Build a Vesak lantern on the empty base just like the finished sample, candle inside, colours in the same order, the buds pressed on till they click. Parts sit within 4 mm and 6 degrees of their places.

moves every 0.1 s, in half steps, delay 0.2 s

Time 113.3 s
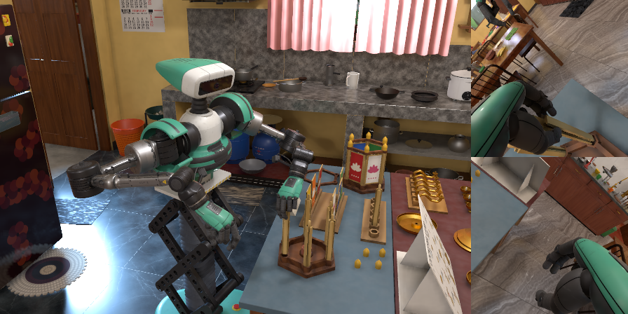C523 R490671499500600500595500468034t515522624i524571625m506571625r490540566l479539560e389637533 L545699581501600492554506584017t516469624i521435626m504439627r490459566l478461560e563670685

L498510500
L500512500
L500514500
L500516500
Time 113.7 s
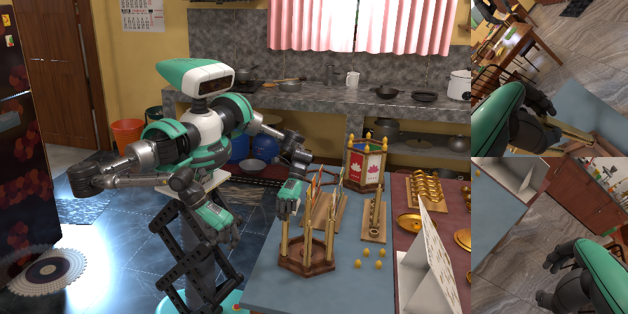C523 R490671499500600500595500468034t515522624i524571625m506571625r490540566l479539560e389637533 L545701581501600492554506584017t516469624i521435626m504439627r490459566l478461560e562671685

L502520500
L502522500500500502500
L502522502
L500514500
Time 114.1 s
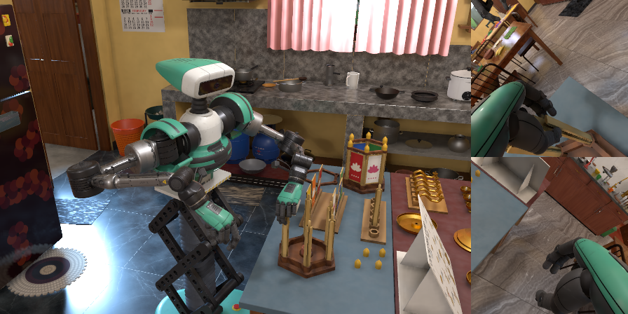C523 R490671499500600500595500468034t515522624i524571625m506571625r490540566l479539560e389637533 L545705581501600492554506584017t516469624i521435626m504439627r490459566l478461560e561672685

hold
L500500500
hold
Lt498500500m500504498
Lt499500500m500501500
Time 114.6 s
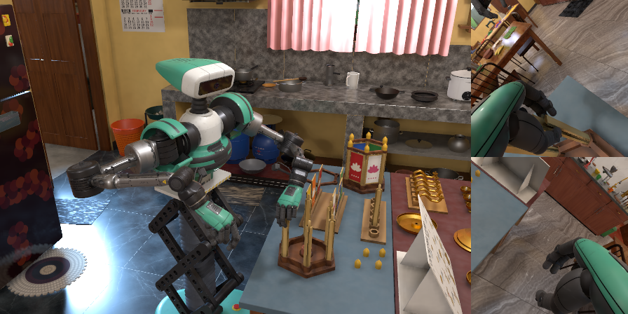C523 R490671499500600500595500468034t515522624i524571625m506571625r490540566l479539560e389637533 L545707581500600492554506584017t516469624i521435626m504439627r490459566l478461560e561673686

L500502500t500501500i500499500m500499500
Li500498500m500498500
Lt500501500i500497500m500498500
Lt500502500i500497500m500498500
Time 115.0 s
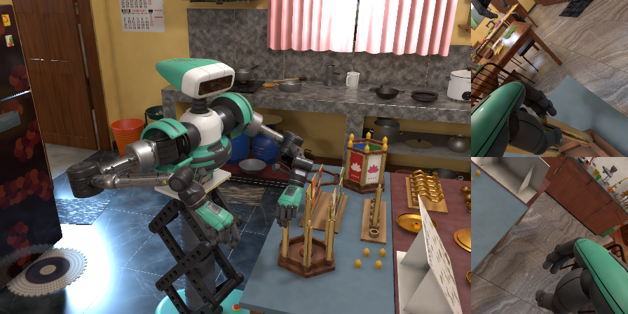C523 R490671499500600500595500468034t515522624i524571625m506571625r490540566l479539560e389637533 L545707581500600492554506584020t516471624i521434626m504438628r490459566l478461560e561673686

Lt500506500i500495500m500494499
Lt499508500i501494500m501489499
Lt499505500i502496500m502492499
Lt499503500i502499500m502496499
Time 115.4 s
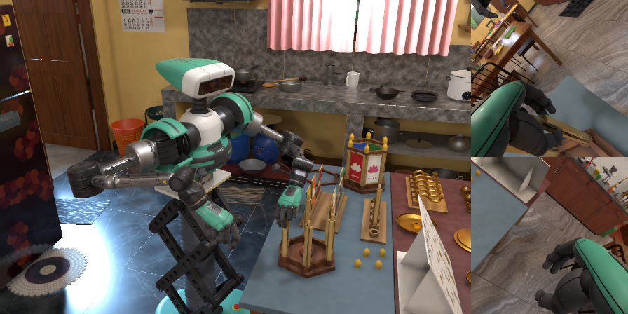C523 R490671499500600500595500468034t515522624i524571625m506571625r490540566l479539560e389637533 L545707581500600492554506584031t516476624i521429626m504431627r490459566l478461560e561673686

hold
hold
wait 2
L500480502t500501500i500499500m500499500
L500460502
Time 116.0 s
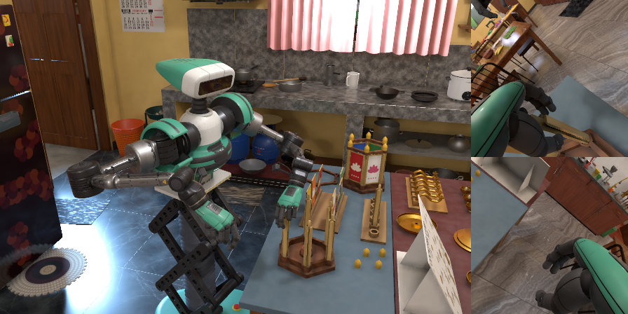C523 R490671499500600500595500468034t515522624i524571625m506571625r490540566l479539560e389637533 L545707581500600492554506584036t515479624i523428626m506427626r490459566l478461560e561673686

L502444500
L500434500
L498426500500494500500
L500422500500486500500
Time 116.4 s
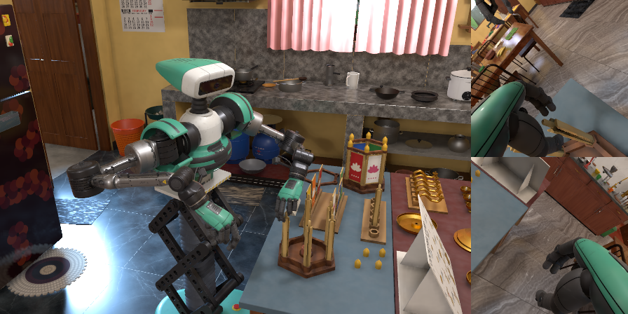C523 R490671499500600500595500468034t515522624i524571625m506571625r490540566l479539560e389637533 L545697581500600492554506584038t515479624i523427626m506426626r490459566l478461560e563669684

L502410502502478500500
L508402503502472500500
L523410511500468500500
L541428520500464500500
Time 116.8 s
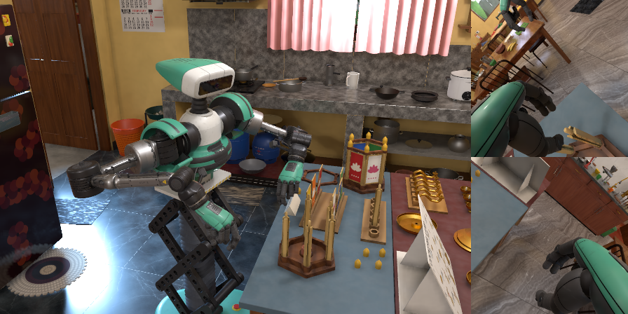C523 R490671499500600500595500468034t515522624i524571625m506571625r490540566l479539560e389637533 L546678581502600493541506591038t515479624i523427626m506426626r490459566l478461560e566663683

L560450529500464500500
L574468535500464500500e505474545
L583482541500462502500e500478553
L589488544500462502500
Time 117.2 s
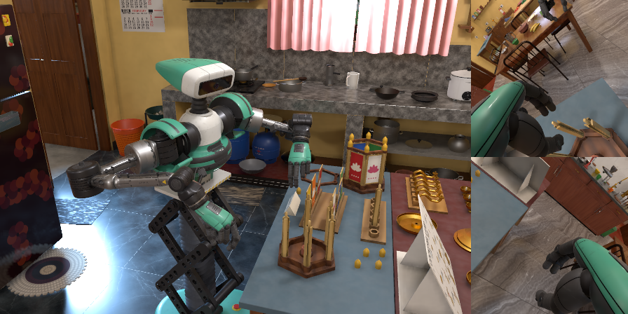C523 R490671499500600500595500468034t515522624i524571625m506571625r490540566l479539560e389637533 L558666587503600493516506599038t515479624i523427626m506426626r490459566l478461560e568656689

L592494546502464500500
L594498546502464500500
L594498546502462500500
L596498545500462500500
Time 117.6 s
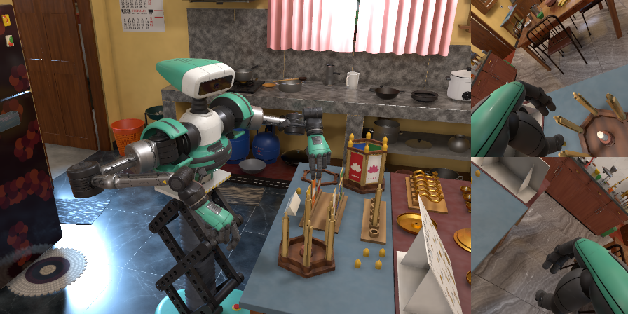C523 R490671499500600500595500468034t515522624i524571625m506572625r490540566l479539560e389637533 L577665597504600494488506599038t515479624i523427626m506426626r490459566l478461560e566653700

L594498544500464500500
L594498546502464498500
L594496546502462498500
L596496545500462500500
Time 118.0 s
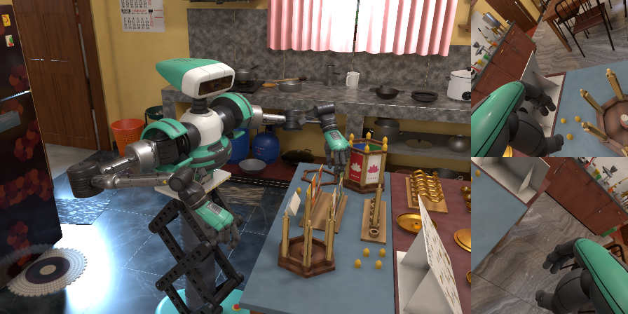C523 R490671499500600500595500468034t515522624i524571625m506572625r490540566l479539560e389637533 L597664608505600496462506592038t515479624i523427626m506426626r490459566l478461560e565651706

L596496545500462500500
L594498546502464498500e502486502
L592498546502464498500
L593500544502462500500
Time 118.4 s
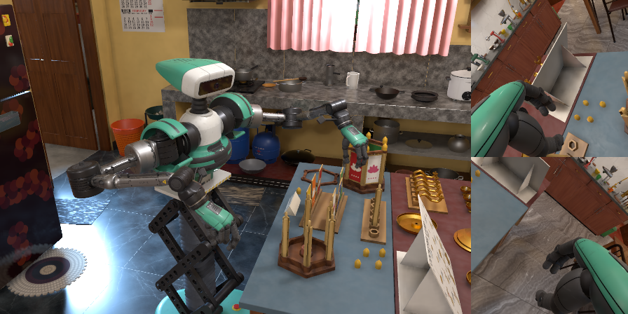C523 R490671499500600500595500468034t515522624i524571625m506571625r490540566l479539560e389637533 L617664618505600498438505578038t515479624i523427626m506426626r490459566l478461560e565649707

L587508541502462500500
L581518538502462498500
L572532533500462498500
L561548527500464498500
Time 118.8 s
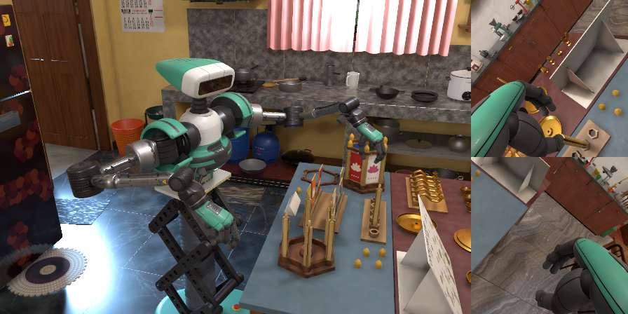C523 R490671499500600500595500468034t515522624i524571625m506571625r490540566l479539560e389637533 L636665628505600500419504558038t515479624i523427626m506426626r490459566l478461560e566648705

L547564521500464498500
L534574515500466498500
L521578509502470500500
L510570503500478500500
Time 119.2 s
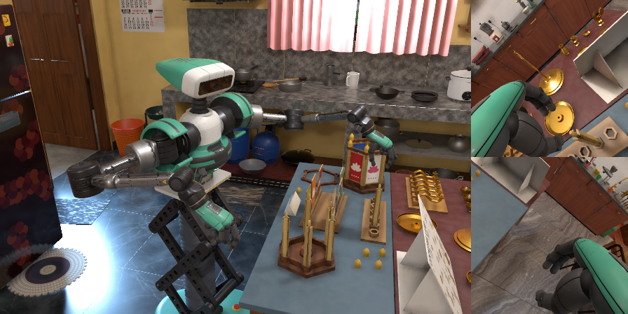C523 R490671499500600500595500468034t515522624i524571625m506571625r490540566l479539560e389637533 L646678633505600502406504535038t515479624i523427626m506426626r490459566l478461560e566652702

L504554501500484498500e498512500
L500538498500490498500
L498518500500494500500
hold
